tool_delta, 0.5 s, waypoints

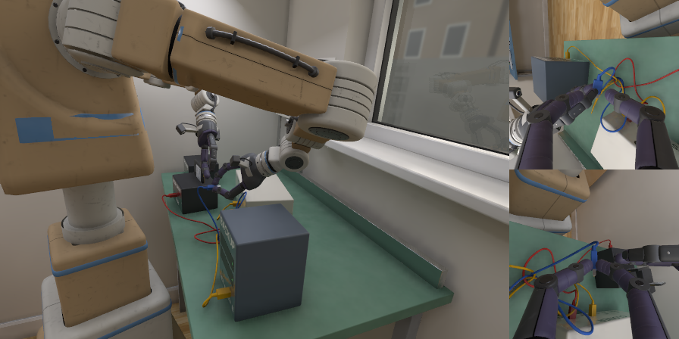R -88 292 703, -78 52 35, -15 -70 70, 2, tips 0 -10 145, 0 9 146. L -113 261 736, 15 70 -70, -37 70 61, 27, tips 0 23 146, 0 -21 146. Base. Camera 446, 1 33 95, 100 -4 0

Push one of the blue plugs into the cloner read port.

R500500500500500500498t500520489i500471483 L503506529498494521499t500499499i500501500 B500500500
